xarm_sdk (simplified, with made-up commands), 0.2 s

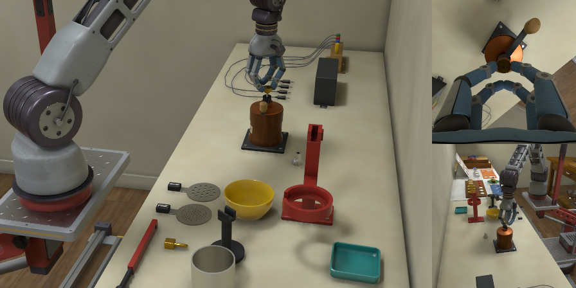R 663 530 998, 0 0 -100, -78 -62 0, 18, tips 19 -17 146, 18 17 147, -18 4 142, -18 -6 142. Camera 855 -997 1619, -19 86 -47, 98 21 0
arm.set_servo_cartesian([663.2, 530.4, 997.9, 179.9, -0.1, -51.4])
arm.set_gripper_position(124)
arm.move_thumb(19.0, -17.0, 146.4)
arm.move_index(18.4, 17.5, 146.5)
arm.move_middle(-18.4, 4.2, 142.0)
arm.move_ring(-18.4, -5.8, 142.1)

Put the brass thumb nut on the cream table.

arm.set_servo_cartesian([657.6, 524.1, 1020.9, 179.9, -0.1, -52.4])
arm.set_gripper_position(26)
arm.move_thumb(18.9, 9.5, 133.6)
arm.move_index(18.4, -19.0, 126.9)
arm.move_middle(-18.4, -18.5, 128.3)
arm.move_ring(-18.4, 15.3, 129.1)
